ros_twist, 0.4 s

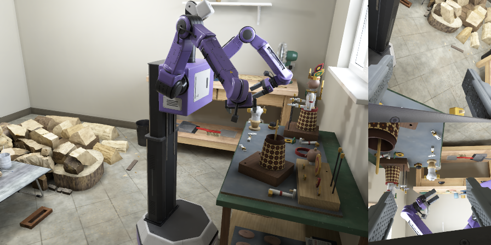R 416 -217 380, -9 80 -60, -96 -22 -14, 94. L 308 381 312, -83 -14 -54, -34 90 28, 94. Base. Camera 740 -1403 750, -42 84 -34, 89 46 3

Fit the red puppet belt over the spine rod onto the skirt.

right_twist: {linear: {x: 0.000, y: 0.000, z: 0.000}, angular: {x: 0.00, y: 0.00, z: 0.00}}
right_gripper: {position: 0.094}
left_twist: {linear: {x: 0.094, y: -0.047, z: -0.001}, angular: {x: 0.58, y: -0.86, z: -0.52}}
left_gripper: {position: 0.094}
cmd_vel: {linear: {x: 0.000, y: 0.000}, angular: {z: 0.000}}
